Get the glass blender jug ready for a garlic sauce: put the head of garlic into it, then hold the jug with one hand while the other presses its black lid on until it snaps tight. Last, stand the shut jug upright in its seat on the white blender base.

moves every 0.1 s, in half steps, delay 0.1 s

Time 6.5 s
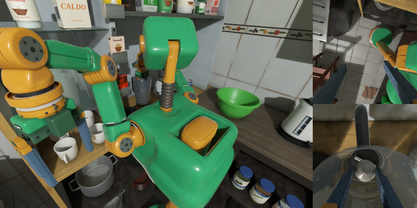C533 R480615464496600505578500563045e526566436 L460572295509599495541501591080e464535342

R502532498 L552502470493474472500
R503520496500500500510 L541500477494480479500
R501508496500500500508 L519500487496490489500
L505500495
L502500498
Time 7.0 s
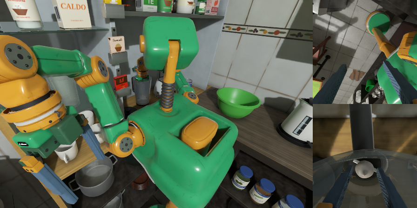C533 R480622464496600505578500563053e528569438 L469573289527596494524500597080e459536339

R502480498 L511500496499494494460
R505448497 L529498487499482484500
R505426495502500502500 L540498481498474477500
R506420491506500503500 L540496481496472475500
R503420492509500506500 L537494486497472473500
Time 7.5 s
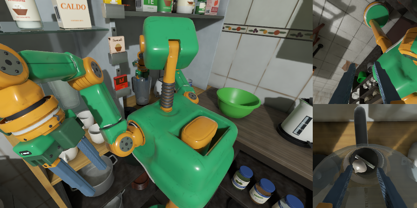C533 R480610464495600506578501563053e527565436 L475572287539592497510499599040e456536336

R500420498516500511500 L534492490497474473500
R502422502518506513500 L532492493497474473500
R506422503516514511500 L529492495495474473500
R514436502511524508485 L525490494495474473500
R526458501505532507500 L523490496497474473500
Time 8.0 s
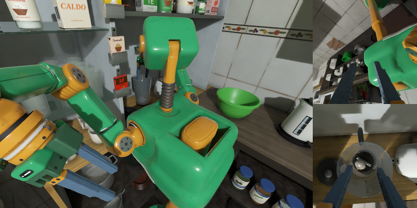C533 R481588464486597520582500557053e529556432 L483570285561579507484503599040e448539329

R539478497501536506500 L521490498497474473500
R549494496497538506500 L520488499495476473500
R555502497495538505500e545494500 L520488501493476472500
R555506497493536505500e545494498 L518488503493476472500
R541504497493528503500 L514488502495478473500
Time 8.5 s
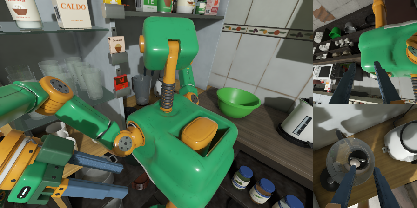C533 R494585463488596523597507523038e541553431 L488566286577559523461516591040e439546320

R521502498 L510488502493478470500
L508488503493478470500
L507488505493478470500
L507488505491478470500
L507486507491480470500
